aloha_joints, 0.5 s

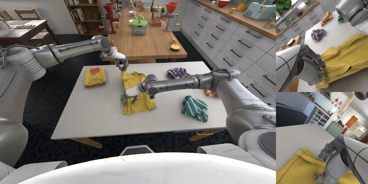R joints 59 45 -82 117 82 -29 -22, 476 32 829, -3 26 -97, -12 96 26, 44, tips 14 21 134, 25 80 136, 7 81 135, -11 81 131. L joints 77 44 -73 86 106 -53 -32, 701 63 949, -1 0 -100, -14 99 0, 0, tips 18 -46 132, 26 -61 135, 6 -60 135, -11 -55 132. Torso joints 722. Base. Camera 131 -6 1412, 60 -5 -80, -9 -100 0
[1.351, 0.768, -1.276, 1.497, 1.849, -0.927, -0.556, 0.00, 0.018, -0.046, 0.132, 0.026, -0.061, 0.135, 0.006, -0.060, 0.135, -0.011, -0.055, 0.132, 1.031, 0.786, -1.423, 2.050, 1.423, -0.504, -0.391, 0.42, 0.014, 0.021, 0.134, 0.025, 0.080, 0.136, 0.007, 0.081, 0.135, -0.011, 0.081, 0.131, 0.722, 0.000, 0.000, 0.000]

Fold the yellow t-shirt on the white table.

[1.351, 0.768, -1.276, 1.497, 1.850, -0.927, -0.557, 0.00, 0.019, -0.058, 0.128, 0.024, -0.051, 0.131, 0.006, -0.056, 0.133, -0.011, -0.055, 0.132, 1.029, 0.782, -1.425, 2.048, 1.414, -0.503, -0.387, 0.32, 0.015, 0.026, 0.134, 0.025, 0.074, 0.136, 0.007, 0.075, 0.135, -0.011, 0.075, 0.131, 0.722, 0.000, 0.000, 0.000]
